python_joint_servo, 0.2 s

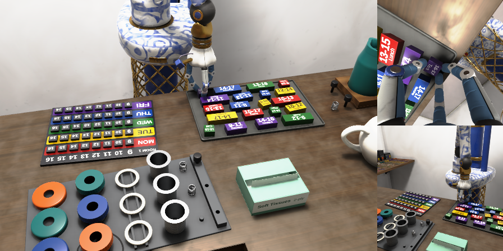R joints -32 28 6 140 -32 9 -124, 315 186 26, 8 2 -100, -97 -23 -9, 27, tips 0 -38 147, 11 5 147, -13 5 147. Torso joints 495. Base. Camera 1272 171 706, -75 -2 -66, -4 100 1
arm.servo_j([-0.557, 0.494, 0.107, 2.437, -0.561, 0.157, -2.170])
arm.gripper.move(0.027)
arm.move_thumb(0.000, -0.038, 0.147)
arm.move_index(0.011, 0.005, 0.147)
arm.move_middle(-0.013, 0.005, 0.147)
torso.move(0.495)
base.move(0.000, 0.000, 0.000)

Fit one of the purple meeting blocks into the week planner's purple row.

arm.servo_j([-0.533, 0.455, 0.138, 2.439, -0.546, 0.200, -2.174])
arm.gripper.move(0.012)
arm.move_thumb(0.000, -0.030, 0.146)
arm.move_index(0.011, 0.000, 0.147)
arm.move_middle(-0.013, 0.003, 0.147)
